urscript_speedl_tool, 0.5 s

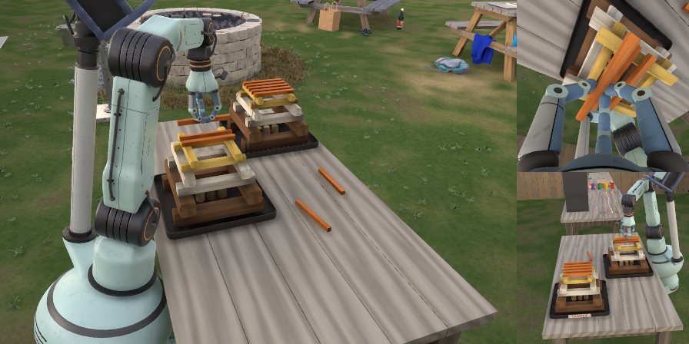R -153 507 1146, 2 100 -5, 33 -6 -94, 10, tips 0 -19 146, 7 7 143, -6 7 143. Base. Camera 763, 1 52 86, 100 -2 0

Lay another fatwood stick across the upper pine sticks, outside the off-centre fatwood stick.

speedl(in_tool([-0.005, -0.011, 0.014, 0.00, 0.00, 0.00]), a=5)
rq_move(255)
set_thumb([0.000, 0.000, 0.000])
set_index([0.000, 0.000, 0.000])
set_middle([0.000, 0.000, 0.000])
set_base([0.000, 0.000, 0.000])
